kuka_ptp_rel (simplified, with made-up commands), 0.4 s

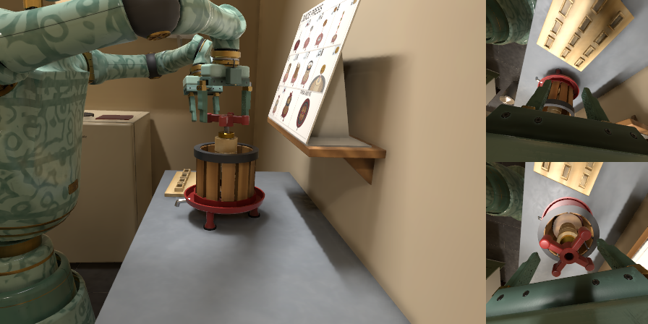R joints 120 8 -96 77 -110 112 -88, 527 -2 261, 1 -3 -100, 86 50 0, 109. L joints 105 58 -82 116 131 -97 14, 478 202 232, 10 -31 -94, 96 30 0, 60. Torso joints 246. Base. Camera 485 -851 362, 10 96 -24, 99 -10 4

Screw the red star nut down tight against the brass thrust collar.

R: PTP_REL {A1 -0.38, A2 3.46, A3 1.05, A4 4.36, A5 0.72, A6 -0.62, A7 1.38}
L: PTP_REL {A1 -0.02, A2 -0.08, A3 -0.02, A4 -0.10, A5 -0.01, A6 -0.01, A7 -0.01}
